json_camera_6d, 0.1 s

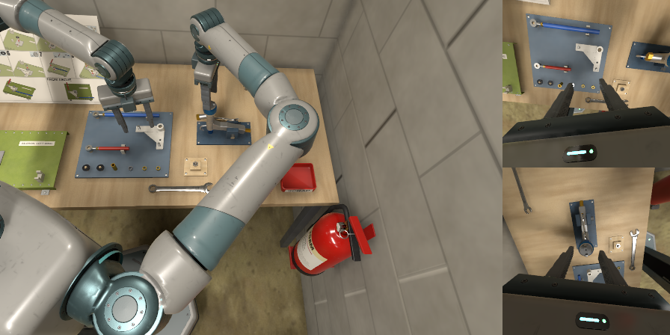R -129 -219 988, -10 46 88, -21 86 -47, 62. L -341 -128 952, -10 45 89, 94 -24 23, 65. Base. Camera 993, 10 -46 -88
{"right": {"position": [-0.129, -0.219, 0.988], "rotation": [0.973, 0.232, -0.013, -0.211, 0.857, -0.470], "gripper": 0.062}, "left": {"position": [-0.341, -0.128, 0.952], "rotation": [-0.312, -0.860, 0.404, 0.945, -0.236, 0.227], "gripper": 0.065}, "base": [0.000, 0.000, 0.000]}

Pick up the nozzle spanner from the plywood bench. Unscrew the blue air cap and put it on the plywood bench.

{"right": {"position": [-0.129, -0.219, 0.988], "rotation": [0.973, 0.232, -0.013, -0.211, 0.857, -0.470], "gripper": 0.062}, "left": {"position": [-0.325, -0.084, 0.957], "rotation": [0.181, -0.867, 0.464, 0.979, 0.206, 0.003], "gripper": 0.061}, "base": [0.000, 0.000, 0.000]}
